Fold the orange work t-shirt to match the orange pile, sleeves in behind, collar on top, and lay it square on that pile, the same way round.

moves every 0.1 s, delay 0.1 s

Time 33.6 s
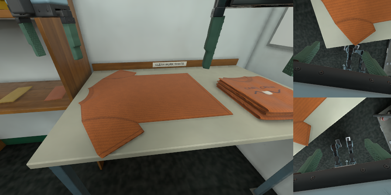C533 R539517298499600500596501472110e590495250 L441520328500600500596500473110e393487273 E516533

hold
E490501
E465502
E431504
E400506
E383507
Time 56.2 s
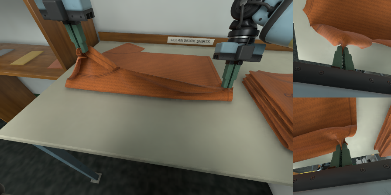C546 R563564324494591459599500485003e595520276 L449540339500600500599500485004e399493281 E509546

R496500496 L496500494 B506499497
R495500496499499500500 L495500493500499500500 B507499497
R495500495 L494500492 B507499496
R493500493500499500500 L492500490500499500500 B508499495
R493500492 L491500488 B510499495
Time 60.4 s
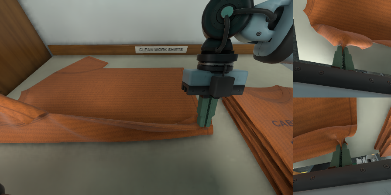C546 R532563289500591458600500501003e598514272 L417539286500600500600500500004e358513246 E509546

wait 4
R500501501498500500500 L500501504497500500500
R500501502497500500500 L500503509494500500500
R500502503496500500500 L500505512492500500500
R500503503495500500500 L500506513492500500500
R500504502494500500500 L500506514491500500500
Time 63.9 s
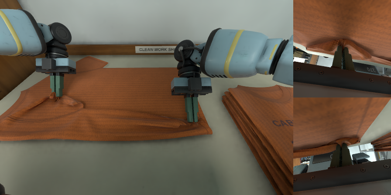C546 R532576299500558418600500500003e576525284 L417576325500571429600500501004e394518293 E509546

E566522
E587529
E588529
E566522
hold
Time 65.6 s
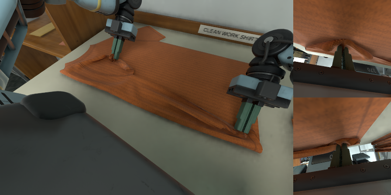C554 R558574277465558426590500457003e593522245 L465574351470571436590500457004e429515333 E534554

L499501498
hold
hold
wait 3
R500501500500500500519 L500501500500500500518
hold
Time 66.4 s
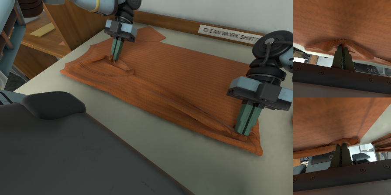C554 R557574276465558426590500457003e594521244 L465574350470571436590500457008e428515333 E534554

hold
hold
R501499501501500499503 L501499501500500500503
R502498504503500498500 L502497504502500499500
R503497507505500498504 L504495507504500498504
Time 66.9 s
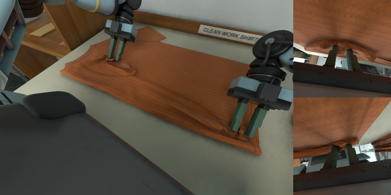C554 R558574276465559427590500457025e594521244 L465574351470571437590500457025e429515333 E534554

R505495509507500497500 L505493510505500498500
R506493511508500496505 L506492512505500498505
R507492513509500496500 L506490514506500497500
R508491515509500495505 L507489515507500496505
R509489516510500495500e495486500 L508489515509500496500
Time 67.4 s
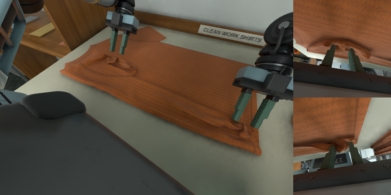C554 R560571281469569435590500457034e593517243 L467570356473578443590500457034e430513333 E534554

R509487518512499495504e495484498 L508489516511500495504
R510487518513499494500e496483495 L508488517512501494500
R510487518512500494504 L507488517512500494504
R511485519512500494500 L508487516512500495500
R510486518511500495503 L507488514510500495503
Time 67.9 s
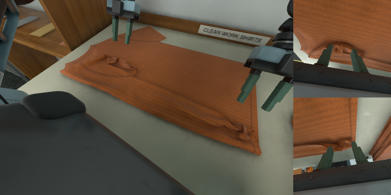C554 R566564292478585453590500457047e591510242 L472563366482590461590500457047e430508331 E534554

R508488515509500496500 L506490512509500496500
R506491511506500497500 L504493510507500497500
R504496505503500498500
R501499502
hold
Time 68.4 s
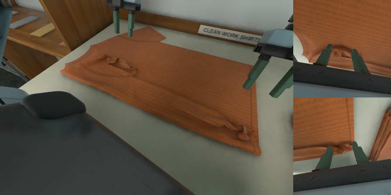C554 R569559297483591463590500457050e589506241 L474559370487595472590500457050e429505330 E534554

R500500500 L500500500
E494499
E472497
E443493
E421490
E419490
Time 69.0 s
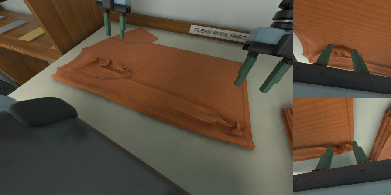C554 R563559304486591462594500466050e588506250 L461559367489595471594500466050e420505322 E529554

E440493
hold
hold
hold
hold
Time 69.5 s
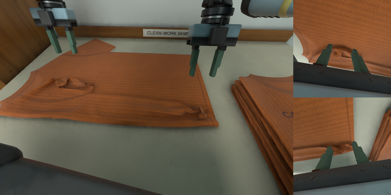C552 R539560319498591460600500495050e579507275 L423560350498595469600500495050e397506295 E512552

hold
hold
R500499496503500500500 L499500495503500500500
R500498491507500500500 L498500489507500500500
R500497487510500500500 L498499485509500499500
R499498486511500500500 L498499484510500499500
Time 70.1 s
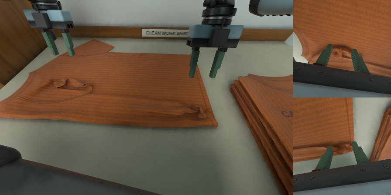C552 R539560318498593464600500496050e582505273 L422560348498596474600501495050e393504291 E512552

R499499486511500499500e523493485 L498500483511500499500
R500498485512500499500e525498486 L498500482512500499500
R500498484514500500500e527499484 L498500481513500499500
R499499483515500500500e526500484 L498499481513500499500
R499500482515500500500e524503485 L498500481514500499500e472511474
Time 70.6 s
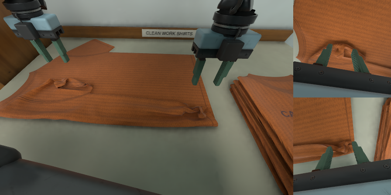C552 R539559310499599487600500496050e595501265 L422560338500600495600500495050e377503278 E512552

R499500482515500500500e522505486 L498500481514500500500e473515475
R499500482515500499500e520505487 L499501482514500500500
R499501483515500499497e517507490 L500500484514500499500
R499502484514500499500e516509492 L499502484513500499500
R499503484514500500497e514510493 L499504485513500499497
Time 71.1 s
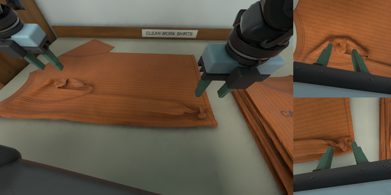C552 R538559299501598518600500495047e607503257 L421561328501597525600500495050e364511265 E512552

R499504485514500500500e512511495 L500506487512500499500
R500505485513499499500e509512498 L500506488512500499500
R500505487511499499500e506513501 L500506489511500500500
R500505488511500499497e505512502 L500507490510500500500
R499505490510500500500e502509502 L500506492509500500500
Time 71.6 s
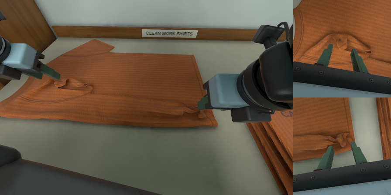C552 R538561292502591541600500496042e613509255 L421564321502589546600500495047e356525256 E512552

R499504491508500500500e502503500 L500505494507500500500
R500503495 L500503496504500500500
hold
hold
R500500500
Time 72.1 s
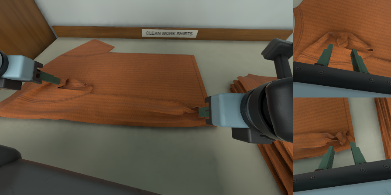C552 R538563289502587550600500496042e613511256 L421565319502585553600500495047e353533253 E512552

R500501500 L500501500
R500504501 L500504501
R501509503 L501507502500500500497
R502513504 L501509503
R502514505500500500497 L501511504
R502515505 L501512504
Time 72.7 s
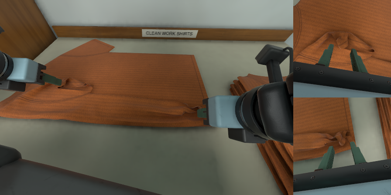C552 R538566290502587550600500496042e614514256 L421568319502585553600500495044e353533253 E512552

R502515505 L500512503
R502514504 L500510503
R501510503 L501508503500500500497
R501506502 L501505502500500500497
hold
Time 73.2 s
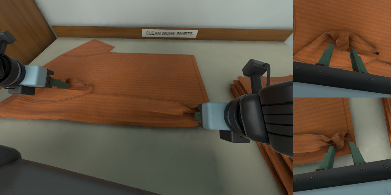C552 R539574292502587550600500496039e614519258 L422574321502585553600500496042e354533254 E512552

R500500500
R500500500500500500461 L500499500500500500460
R500500500
hold
hold
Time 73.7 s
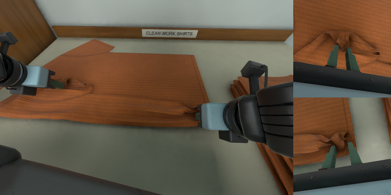C552 R539574292502587550600500496023e614519258 L422574321502585553600500496012e354533254 E512552

hold
hold
hold
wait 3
R500498500497500500500 L499498500497500500500
R500496500493500500500 L500496501493500500500
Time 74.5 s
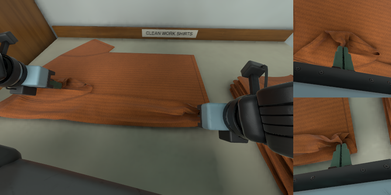C552 R539574292502587549600500496002e614519258 L422574321502585553600500495002e354533254 E512552

R500494501490500500500e499493499 L500494502491500500500
R501494501489500501500e497494499 L500494502490500500500
R501494501488500501500e498497500 L500494502488500501500
R501495502487500501500e497499502 L500495503487500501500
R502495503485500500500 L500494504487500501500
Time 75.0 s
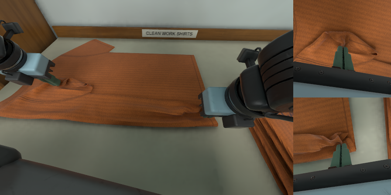C552 R539571293501595531600500496002e614517258 L422571322501593536600500495002e357523259 E512552

R502495503484501500500 L499495505486500501500
R502497504484501501500 L499496505485500501500
R502498505483500501500 L500497506484500500500
R502498506482500500500 L500498508483500500500
R503498507482500500500 L499499509483500501500
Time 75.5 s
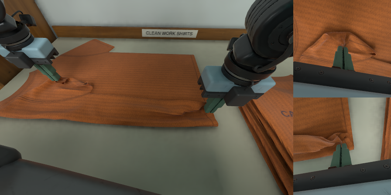C552 R540569295500600501600500496002e611518261 L421568325501600508600500495002e364511266 E512552

R503499508481500501500 L500499510483500501500
R504499508482500501500e487505512 L500499510483500501500
R503499508482500500500e484503513 L500499510483500501500
R503500508482500500500e484506513 L499500510483500501500
R503501507484500500500e483502512 L500501509485500501500
